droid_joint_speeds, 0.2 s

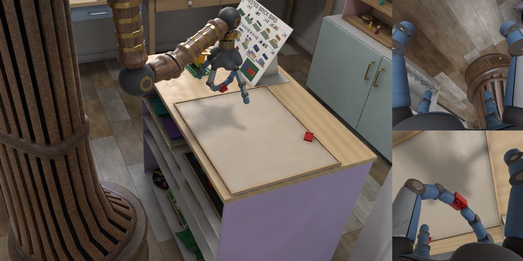R joints -32 -10 53 113 8 -108 -2, 443 -424 905, 0 0 -100, 96 -28 0, 25, tips 0 -22 162, 116 0 177, 0 23 162, -122 0 175. L joints -32 24 105 68 -26 -64 85, 429 492 641, 0 0 -100, 85 -53 0, 195, tips 0 110 179, 110 0 179, 0 -110 179, -110 0 179. Torso joints 572. Base. Camera -848 -930 1787, 71 33 -62, 46 -89 5

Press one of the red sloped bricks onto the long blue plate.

[-0.11, 0.54, -0.11, -0.17, -0.45, -0.18, 0.37, 0.94, 0.000, 0.000, 0.000, 0.000, 0.000, 0.000, 0.000, 0.000, 0.000, 0.000, 0.000, 0.000, -0.01, 0.00, 0.01, 0.01, 0.00, 0.00, 0.00, 0.00, 0.000, 0.000, 0.000, 0.000, 0.000, 0.000, 0.000, 0.000, 0.000, 0.000, 0.000, 0.000, 0.000, 0.000, 0.000, 0.00]
